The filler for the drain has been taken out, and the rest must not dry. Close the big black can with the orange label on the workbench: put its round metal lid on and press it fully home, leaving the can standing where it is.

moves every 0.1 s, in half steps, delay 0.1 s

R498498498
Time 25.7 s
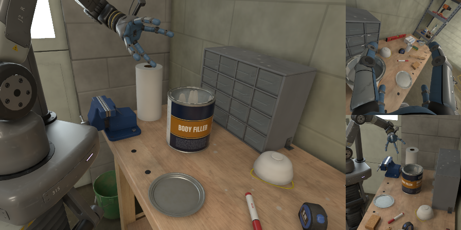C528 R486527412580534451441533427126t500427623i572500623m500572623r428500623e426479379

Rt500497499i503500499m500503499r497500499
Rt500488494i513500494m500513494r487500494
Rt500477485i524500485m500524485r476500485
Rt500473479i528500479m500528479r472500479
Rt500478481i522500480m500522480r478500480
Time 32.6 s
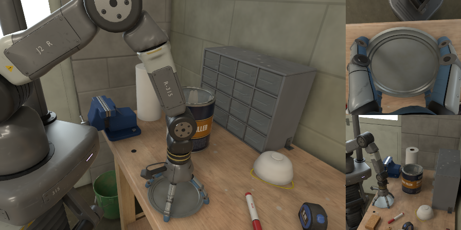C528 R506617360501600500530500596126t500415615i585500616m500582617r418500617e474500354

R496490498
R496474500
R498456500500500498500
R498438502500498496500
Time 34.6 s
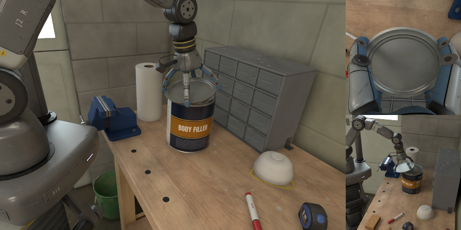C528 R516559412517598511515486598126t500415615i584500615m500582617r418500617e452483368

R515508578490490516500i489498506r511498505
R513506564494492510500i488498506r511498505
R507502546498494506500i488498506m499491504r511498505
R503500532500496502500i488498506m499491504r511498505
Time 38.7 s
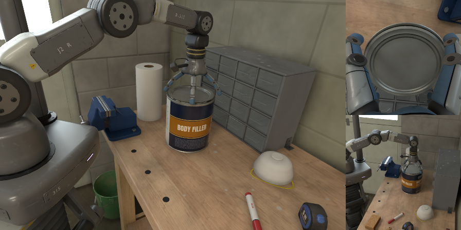C528 R518569428500600500510500600126t500409610i590500612m500591611r409500611e465507384

R498468498506500492500
R496480498i502500499
R496492498502500498500
hold
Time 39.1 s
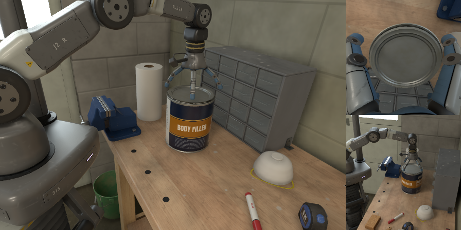C528 R518565427504600503510497599126t500409610i591500611m500591611r409500611e463502382

hold
R498488500504500496500t500509507i490500507m500490507r510500507
R500478502508500490500t500511508i488500508m500488508r512500508
R504474504510500486500t500512508r512500508
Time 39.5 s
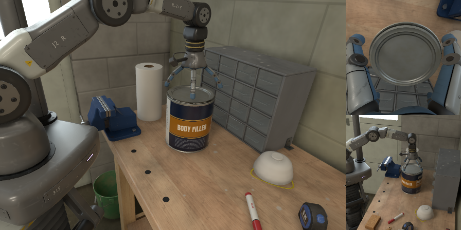C528 R518563428507600506509493599126t500415615i585500615m500586615r415500616e461499381

R506478506512500484500t500511507i488500507m500488507r511500507
R508484508514500484500t500507503i487500505m500487505r512500505
R510488510514500484500t500501501i497500502m500497502r503500502
R510492508512500484500t500500501i498500502m500498502r502500502
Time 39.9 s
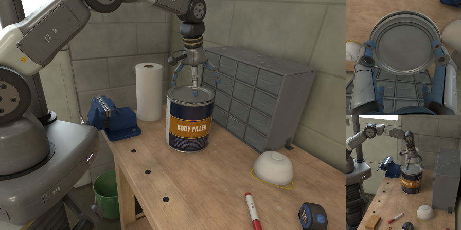C528 R521559430518597516508483598126t500425621i573500622m500573622r427500622e458494378

R508496508510500486500t500500501
R506502506508500490500t500502501i497500502m500497502r501500500
R502506502506500494500t500515505i474500507m500474507r525500506
R500508500502500496500t500502501i499500500m500499500r501500500
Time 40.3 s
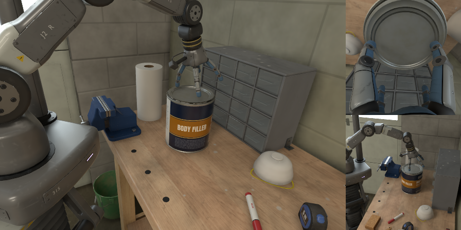C528 R523560432526594522506476597126t500427623i570500624m500570624r430500624e457491377

R500508498r496500499
R500508500t500494498i512500496m500512496
R502506502
R502504504r498500499
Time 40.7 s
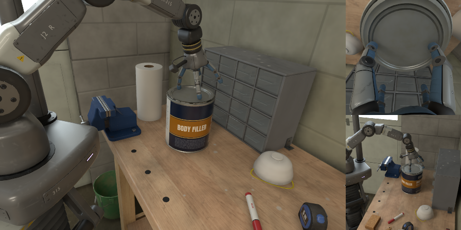C528 R524562432526594522506476597126t500427623i572500623m500573623r427500623e457492377

R502504502i503500499
R496506500
R492508496
R492512496i502500499
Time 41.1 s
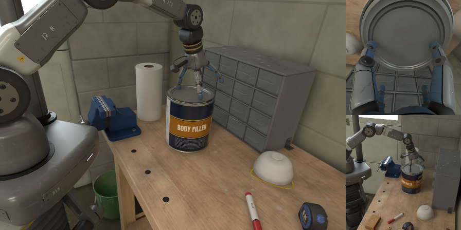C528 R524562433526594522506476597126t500426622i573500623m500574623r426500623e457493378

R492514496t500501500
R494518496
R494520496i503500499
R496522498t500502501i504500499
hold
Ri504500498
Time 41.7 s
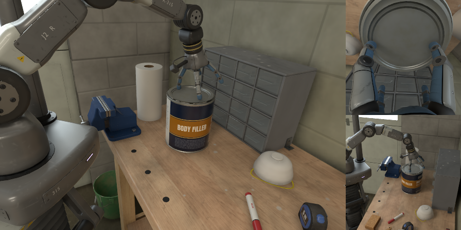C528 R524562433525594522507476597126t500426622i572500623m500574623r426500623e458493378

Ri505500498
hold
R494522498t500502501i505500498
R496524498i506500497
R496528498
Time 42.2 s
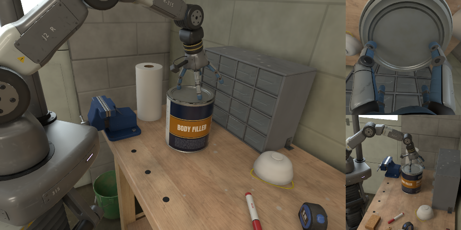C528 R524562433525594521507476597126t500426622i572500623m500574623r426500623e458493378

R496530500t500503501
Ri506500497
Ri507500497
hold
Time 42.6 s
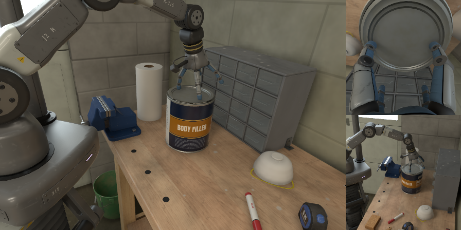C528 R524562433525595521507477597126t500426622i572500623m500574623r426500623e458494378

hold
R494506496t500495496i515500491m500508495r493500495
R490486494t500494495i517500490
R484466490t500491494i510500494
R476450482t500495498i500500501m500503498r496500498
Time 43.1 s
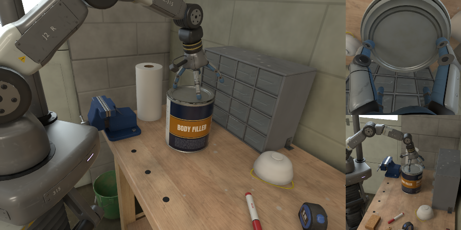C528 R522560432525594521506477597126t500420618i586500615m500580619r421500619e456491377

R466438471t500498500i495500503
R461430467
R459430467t500501501
R461434469
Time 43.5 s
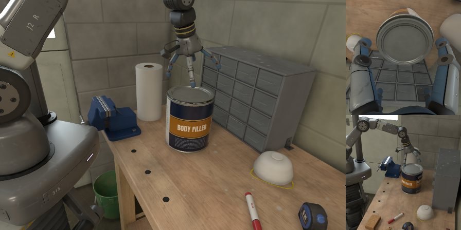C528 R515546425527594522506476597126t500418618i582500618m500581618r418500618e448481370

R470448475
R480466484
R488484492
R494494496
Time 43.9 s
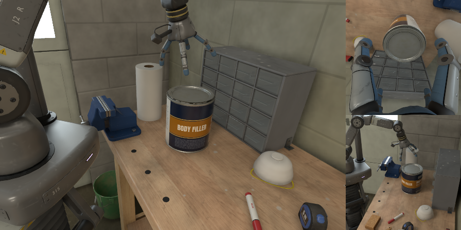C528 R510539422527594522506476597126t500419618i581500618m500581618r418500618e443478366

hold
hold
R506510504t500505503i496500503m500496503r506500503
R514524512500498500500
R524542522i496500503m500496503r505500503
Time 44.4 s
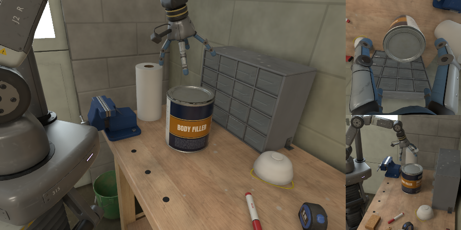C528 R511540423526594522506476597126t500421620i580500619m500580619r421500619e445479367

R530554529t500504502i494500503m500495503r504500502
R533562533r503500502
R531562531t500508502i484500505m500484505r513500504
R526554522t500501501i499500501m500498501r501500501
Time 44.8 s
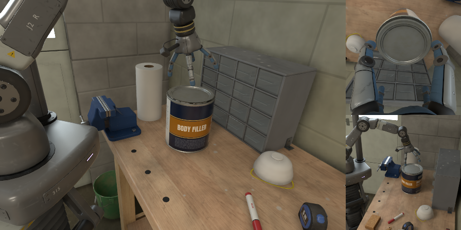C528 R518553429526594521505476597126t500426622i574500622m500575622r425500622e453487374

R516542514t500510503i483500505m500482505r517500505
R506526506t500497500i506500498m500506498r495500499
R500514502t500497499i505500498
R500508500
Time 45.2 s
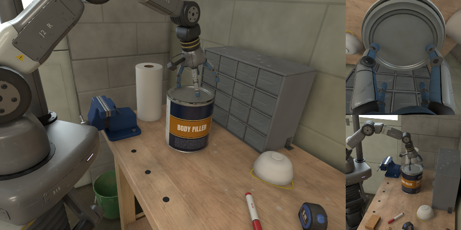C528 R522561432526594522505476597122t500430624i566500625m500566625r433500625e456491377

R502506502
R504502502
R502504502
R498506500
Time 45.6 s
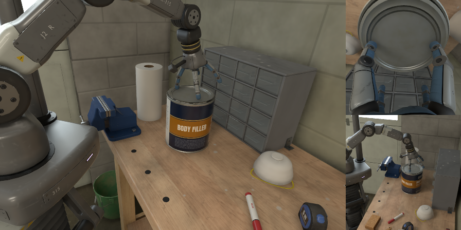C528 R523562433526594522505476597126t500426622i574500622m500573623r426500623e457492378

R494508496
R492512494
R494516494t500501501
R494520496t500502501
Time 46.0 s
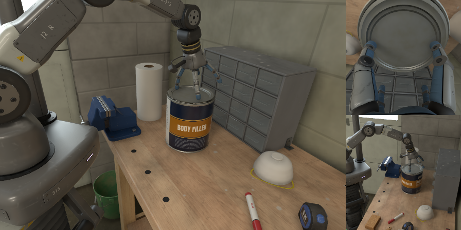C528 R522562433526594522505476597126t500425622i574500622m500574623r426500623e457492377

R496522498
hold
hold
R494502496t500496497i506500497m500505497r495500497
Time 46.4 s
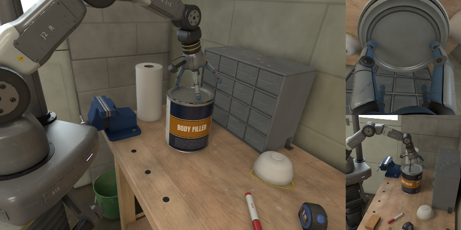C528 R522562433525594521505477597126t500425622i574500622m500574623r426500623e457493378

R492484494t500493495i509500495m500508495r492500495
R486466488t500492494i511500494m500507496
R476452480t500495497i505500497
R466440471t500499500i501500499r498500499
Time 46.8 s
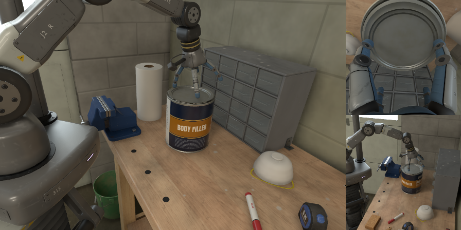C528 R521558431526594521505477597126t500419618i582500618m500580619r420500619e454488375

R461430467
R459428467
R461434469
R468450475
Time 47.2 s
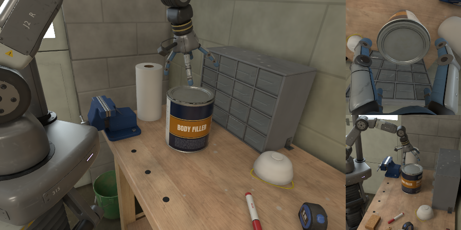C528 R513544425526594522505476597126t500419618i581500618m500581619r418500618e445479368

R480466484
R490482492
hold
hold
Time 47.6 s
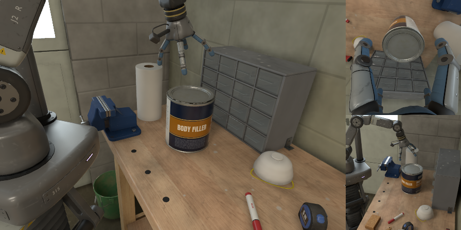C528 R509538422526594522505476597126t500419618i581500618m500581619r419500618e442477366

hold
hold
hold
hold
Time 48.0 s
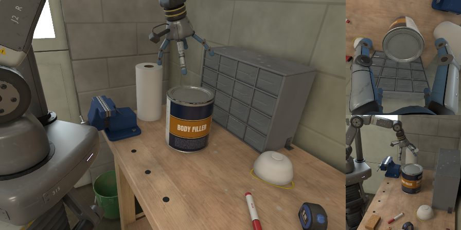C528 R509539422526594522505476597126t500419618i581500618m500581619r419500618e442477366

hold
hold
hold
hold
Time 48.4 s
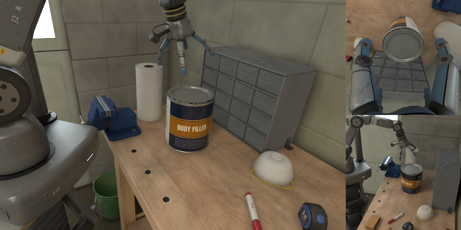C528 R509539422526594522505476597126t500419618i581500618m500581619r419500618e442477366

done
